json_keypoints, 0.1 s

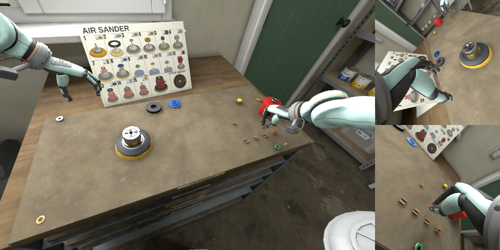R 433 -454 85, 7 -1 -100, 100 -1 7, 0, tips 13 35 104, 14 46 105, 5 38 53. L 649 100 166, 0 0 -100, -17 99 0, 62, tips 12 -2 105, 20 -76 105, 5 -77 106. Base. Head -21 36. Camera 194 -33 476, 60 -29 -74, -35 -93 8
{"right": {"points": [424.5, -451.9, 205.1, 422.8, -453.6, 84.8, 442.8, -453.8, 86.1], "thumb": [12.5, 34.9, 104.1], "index": [13.7, 45.7, 105.0], "middle": [5.4, 37.7, 53.3]}, "left": {"points": [649.0, 99.8, 286.1, 641.5, 140.4, 166.2, 655.6, 59.6, 166.0], "thumb": [12.3, -1.7, 104.6], "index": [20.4, -76.0, 105.4], "middle": [5.3, -76.8, 105.7]}, "base": [0.0, 0.0, 0.000], "head": [-0.369, 0.621]}

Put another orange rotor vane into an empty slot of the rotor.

{"right": {"points": [437.5, -403.9, 224.4, 434.0, -407.0, 104.1, 454.0, -407.4, 105.2], "thumb": [14.4, 43.6, 100.4], "index": [14.7, 37.4, 101.8], "middle": [5.4, 37.7, 53.0]}, "left": {"points": [649.3, 99.9, 285.9, 641.9, 140.6, 166.0, 656.0, 59.5, 165.8], "index": [20.4, -76.2, 105.3], "middle": [5.3, -77.0, 105.7]}, "base": [0.0, 0.1, 0.000]}
